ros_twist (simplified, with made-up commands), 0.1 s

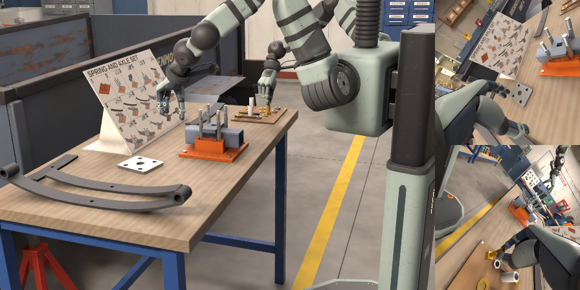R 488 -214 878, 0 4 -100, -11 99 4, 0, tips 13 31 104, 13 49 105, 5 37 56, -9 35 50. L 437 383 993, 0 1 -100, -97 26 0, 67, tips 13 0 104, 19 -79 105, 6 -79 105, -8 -34 55. Base. Camera -464 1417 1388, 56 -76 -34, -81 -58 -3

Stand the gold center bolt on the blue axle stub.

right_twist: {linear: {x: -0.002, y: -0.001, z: 0.036}, angular: {x: 0.00, y: 0.00, z: 0.00}}
right_gripper: {position: 0.000}
right_thumb: {thumb_x: 0.000, thumb_y: 0.000, thumb_z: 0.000}
right_index: {index_x: 0.000, index_y: 0.000, index_z: 0.000}
right_middle: {middle_x: 0.000, middle_y: 0.000, middle_z: 0.000}
right_ring: {ring_x: 0.000, ring_y: 0.000, ring_z: 0.000}
left_twist: {linear: {x: 0.000, y: 0.000, z: 0.000}, angular: {x: 0.00, y: 0.00, z: 0.00}}
left_gripper: {position: 0.067}
left_thumb: {thumb_x: 0.000, thumb_y: 0.000, thumb_z: 0.000}
left_index: {index_x: 0.000, index_y: 0.000, index_z: 0.000}
left_middle: {middle_x: 0.000, middle_y: 0.000, middle_z: 0.000}
left_ring: {ring_x: 0.000, ring_y: 0.000, ring_z: 0.000}
cmd_vel: {linear: {x: 0.000, y: 0.000}, angular: {z: 0.00}}
